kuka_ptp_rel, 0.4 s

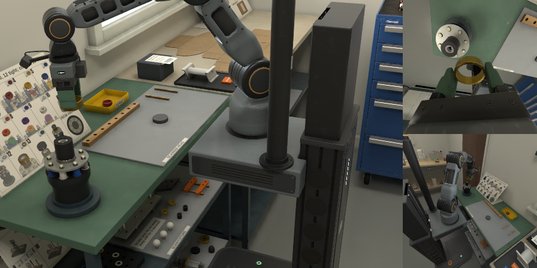R joints -42 26 81 0 73 -163, 432 335 1104, 0 -1 -100, 43 -90 1, 58. Torso joints 526. Base. Camera -353 1289 1626, 36 -80 -47, -92 -40 -3

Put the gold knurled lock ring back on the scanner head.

PTP_REL {A1 -4.28, A2 8.21, A3 -7.08, A4 -0.25, A5 -1.32, A6 -2.79}
GRIP(44.8)
